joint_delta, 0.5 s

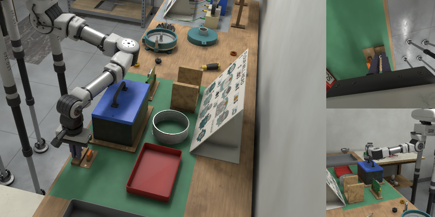R joints -11 80 94 105 101 88 -18, 601 -329 37, 1 -1 -100, -97 -22 0, 8. Torso joints 641. Base. Camera 1191 -964 967, -30 71 -64, 90 44 7

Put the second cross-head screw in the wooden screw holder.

R500497504498504497501515 B500500500
